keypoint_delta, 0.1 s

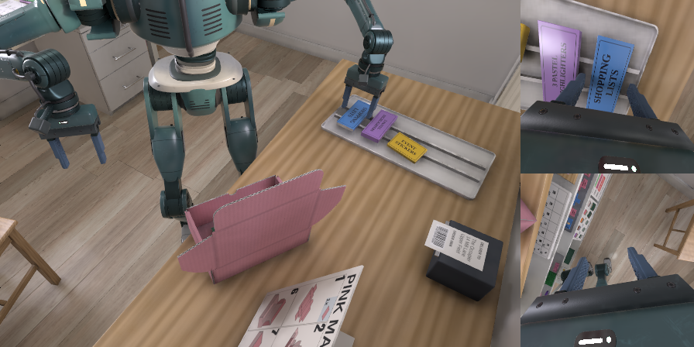R -393 585 559, 4 98 -20, -98 0 -18, 70. L 300 701 889, -9 99 -11, -78 0 62, 74. Base. Camera 744, 0 75 66, 100 0 0

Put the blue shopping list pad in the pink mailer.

R500500500 L499517501501500500501500500 B500500500
